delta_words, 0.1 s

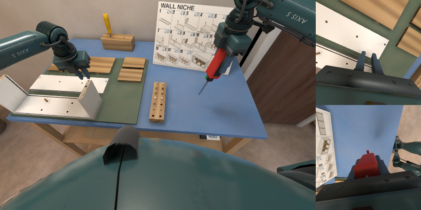R 216 322 407, -1 100 0, 18 0 -98, 42. L -318 426 465, -2 98 21, 99 -1 14, 18. Base. Head -11 54. Camera 1332, 0 81 59, 100 0 0

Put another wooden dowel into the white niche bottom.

R up 1 tipaway 0 close 10 L right 64 up 3 away 2 cw 13 B500500500
